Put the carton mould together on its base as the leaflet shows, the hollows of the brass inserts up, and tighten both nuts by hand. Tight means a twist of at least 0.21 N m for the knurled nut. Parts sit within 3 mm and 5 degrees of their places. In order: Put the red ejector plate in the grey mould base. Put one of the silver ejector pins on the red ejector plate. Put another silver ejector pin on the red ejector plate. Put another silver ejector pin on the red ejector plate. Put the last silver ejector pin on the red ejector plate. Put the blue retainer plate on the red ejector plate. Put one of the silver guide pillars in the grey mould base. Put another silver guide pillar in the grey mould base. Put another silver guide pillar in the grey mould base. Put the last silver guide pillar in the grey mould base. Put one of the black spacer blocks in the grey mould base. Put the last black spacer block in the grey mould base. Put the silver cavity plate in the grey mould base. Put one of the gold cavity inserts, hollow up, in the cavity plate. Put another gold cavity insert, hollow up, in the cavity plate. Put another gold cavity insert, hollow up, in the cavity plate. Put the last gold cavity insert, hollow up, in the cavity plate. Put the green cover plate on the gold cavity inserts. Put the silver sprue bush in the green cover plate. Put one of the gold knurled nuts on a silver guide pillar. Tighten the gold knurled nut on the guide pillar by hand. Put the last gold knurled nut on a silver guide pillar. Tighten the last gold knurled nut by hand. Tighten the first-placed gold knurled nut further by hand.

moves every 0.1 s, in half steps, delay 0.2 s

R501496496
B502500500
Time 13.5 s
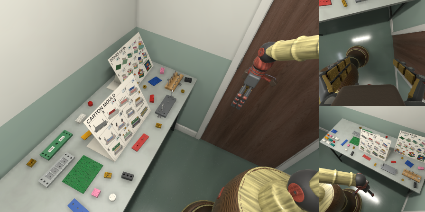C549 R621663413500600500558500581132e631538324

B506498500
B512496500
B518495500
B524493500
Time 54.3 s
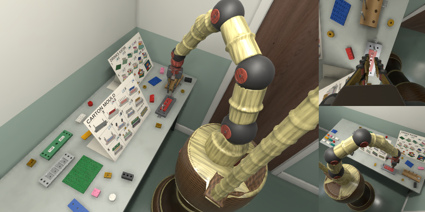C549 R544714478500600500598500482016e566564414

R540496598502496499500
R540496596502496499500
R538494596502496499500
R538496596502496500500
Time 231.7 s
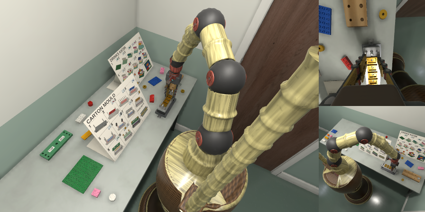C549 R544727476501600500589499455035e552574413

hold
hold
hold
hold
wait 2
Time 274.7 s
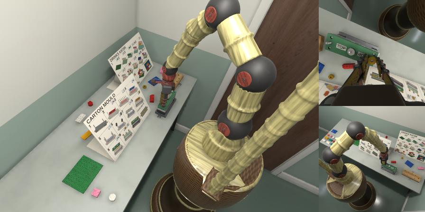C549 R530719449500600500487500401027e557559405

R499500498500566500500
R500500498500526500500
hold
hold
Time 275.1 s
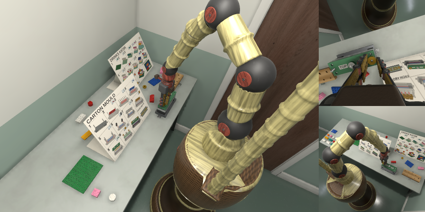C549 R530720448500600500434500425032e557559405

hold
hold
hold
R500498498500454500500
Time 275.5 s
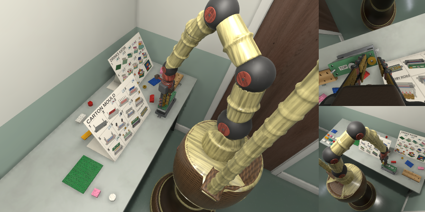C549 R530720448500600500433500426037e557559405

R500498498500408500500
R500496498500390500500
R500496498500390500500
R500496498500390500500
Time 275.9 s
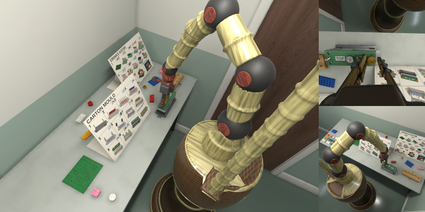C549 R530720448500600500470500404037e557559405

R500498498500390500500
R502498499500390500500
R502498499500390500500
R502496499500390500500
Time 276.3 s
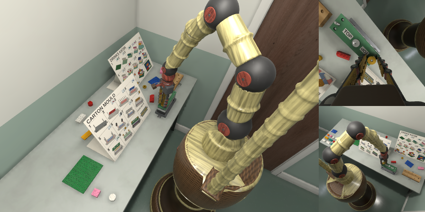C549 R530720448500600500550500413037e557559405

R500496498500390500500
R500496498500390500500
R500498498500390500500
R500498500500390500500
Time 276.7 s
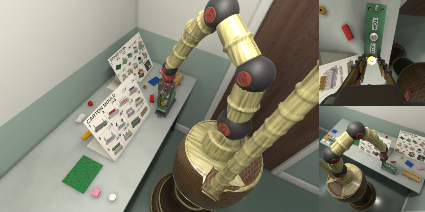C549 R530720448500600500597500477037e557559405

R502496500500390500500
R502496499500390500500
R500498498500390500500
R500498498500390500500
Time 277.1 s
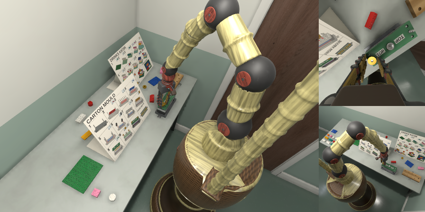C549 R530720449500600500583500556037e557559405

R500496498500392500500
R502496499500392500500
R502496499500390500500
R500498498500390500500
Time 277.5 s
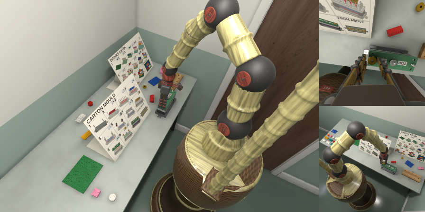C549 R530720448500600500517500599037e557559405

R500498498500390500500
R500498498500390500500
R500496498500390500500
R500496498500390500500
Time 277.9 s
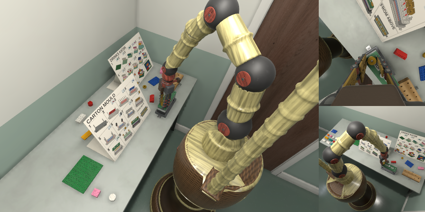C549 R530720448500600500439500579037e557559406

R502496499500390500463
R502498499500390500500
R500498498500398500500
R500498498500436500500
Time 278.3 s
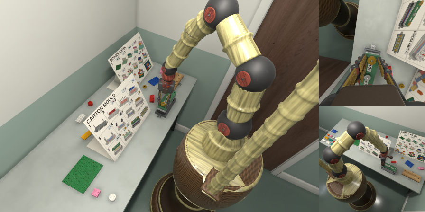C549 R530720449501600500400501510037e557559405

R500496498500476500500
hold
R502496499500508502500
R500496498501546502500
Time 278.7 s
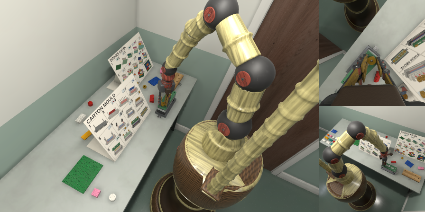C549 R530720449501600500404501471028e556559406

R501496496502586500500
R501496496500606500500
R501496496500612500500
R501496496500612500500
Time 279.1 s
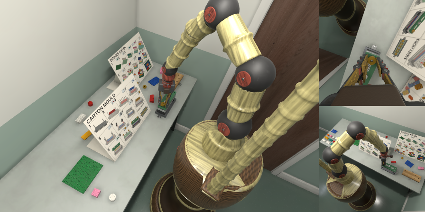C549 R530720449500600500401500513027e557559405

R501496496500610500500
R501496496500610500500
R501496496500612500500
R501496496500612500500
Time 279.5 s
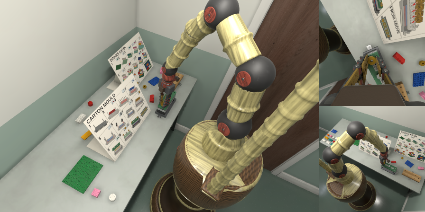C549 R530720449500600500442500581027e557559405

R499496496500610500500
R499496496500610502500
R499496496500610502500
R499496498500610500500
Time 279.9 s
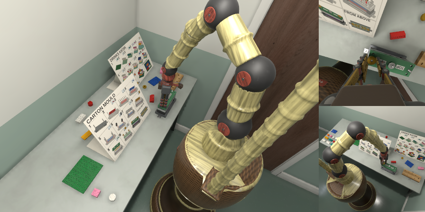C549 R530720449500600500530500595027e557559405

R499496498500612500500
R499496498500612500500
R499496498502610500500
R499496498502610500500
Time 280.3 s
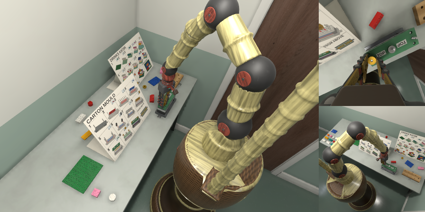C549 R530720449501600500585500552027e557559405

R499496498502610500500
R499496498500612500500
R500496498500612500500
R500496498502610500500
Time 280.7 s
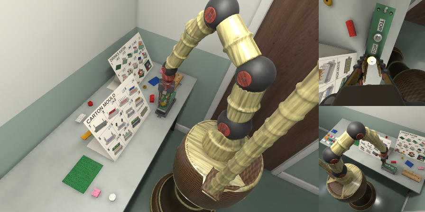C549 R530720448501600500596499474027e557559405

R500496498502610500500
R500496498500610500500
R500496498500610500500
R500496498502610500500
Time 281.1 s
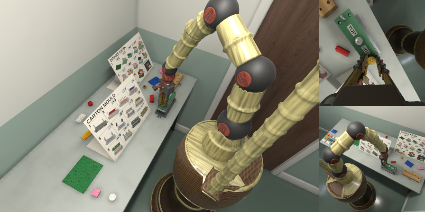C549 R530720448501600500546500411027e557559405

R500496498502610500510
R500496498500610500500
R500496498500604500500
R501498496502566500500
